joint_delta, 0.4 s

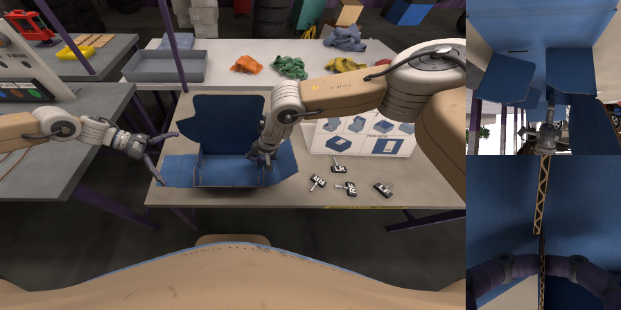R joints 96 7 -115 90 -61 -5 83, 425 -99 39, 18 5 -98, -1 100 5, 0, tips 0 -9 129, 0 5 129. L joints 83 56 -108 90 -30 39 -45, 403 209 93, 0 -81 -58, 100 0 0, 126, tips 0 102 126, 0 -102 129. Torso joints 495. Base. Head 0 55. Camera 94 2 553, 57 0 -82, 0 -100 0

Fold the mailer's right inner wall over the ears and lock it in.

R503501502501498503501500t500509495i500487491 L448441472497582439522500t500500500i500500500 T496 B500500500
